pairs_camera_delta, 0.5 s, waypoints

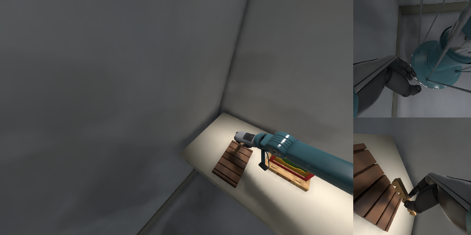R 324 129 663, 31 39 87, -72 -50 48, 3, tips 15 32 124, 16 57 126, 7 44 66. L -243 680 457, 20 98 2, -25 7 -97, 26, tips 15 -26 125, 22 -67 125, 4 -67 125. Base. Camera 1424, 0 -75 -66

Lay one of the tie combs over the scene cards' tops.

R: position x=+177 y=-12 z=-88 rotation rx=-0.1 ry=+0.0 rz=+0.0 grip=-3 thumb thumb_x=+1 thumb_y=+5 thumb_z=-1 index index_x=+0 index_y=-5 index_z=-2 middle middle_x=+0 middle_y=+0 middle_z=+0 | L: position x=+0 y=+0 z=+0 grip=-1 thumb thumb_x=+0 thumb_y=+0 thumb_z=+0 index index_x=+1 index_y=+0 index_z=+0 middle middle_x=+0 middle_y=+1 middle_z=+0 | base forward=+0 left=+0 turn_left=+0.0
